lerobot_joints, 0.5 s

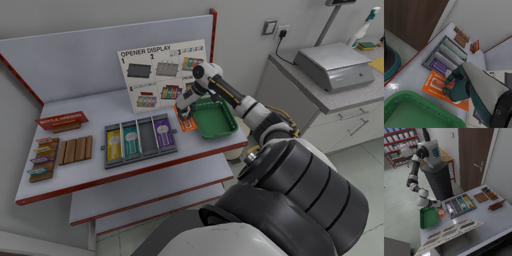R joints 13 51 87 83 -82 -61, 431 -428 949, 1 1 -100, 50 86 1, 1, tips 15 36 124, 17 58 125, 6 45 64, -10 43 56, -22 42 51. Torso joints 446. Base. Head -46 51. Camera 44 -62 1542, 43 -45 -78, -72 -69 0
{"j1.pos": 12.6, "j2.pos": 50.6, "j3.pos": 87.5, "j4.pos": 82.8, "j5.pos": -82.3, "j6.pos": -61.0, "grip.pos": 1, "thumb_x.pos": 15.2, "thumb_y.pos": 36.0, "thumb_z.pos": 123.5, "index_x.pos": 16.8, "index_y.pos": 58.1, "index_z.pos": 124.9, "middle_x.pos": 6.5, "middle_y.pos": 45.1, "middle_z.pos": 63.8, "ring_x.pos": -9.9, "ring_y.pos": 42.7, "ring_z.pos": 56.5, "little_x.pos": -21.8, "little_y.pos": 41.7, "little_z.pos": 51.3, "t1.pos": 445.6, "forward.pos": 0.0, "left.pos": 0.0, "turn_left.pos": 0.0, "pan.pos": -46.4, "tilt.pos": 51.1}

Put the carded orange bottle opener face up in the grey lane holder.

{"j1.pos": 23.6, "j2.pos": 25.6, "j3.pos": 88.0, "j4.pos": 57.1, "j5.pos": -91.4, "j6.pos": -54.8, "grip.pos": 0, "thumb_x.pos": 16.3, "thumb_y.pos": 45.1, "thumb_z.pos": 120.5, "index_x.pos": 17.9, "index_y.pos": 48.9, "index_z.pos": 121.6, "middle_x.pos": 6.5, "middle_y.pos": 45.1, "middle_z.pos": 63.7, "ring_x.pos": -10.1, "ring_y.pos": 42.4, "ring_z.pos": 57.0, "little_x.pos": -21.5, "little_y.pos": 41.7, "little_z.pos": 51.1, "t1.pos": 445.7, "forward.pos": 0.0, "left.pos": -0.2, "turn_left.pos": 0.0, "pan.pos": -46.3, "tilt.pos": 51.1}
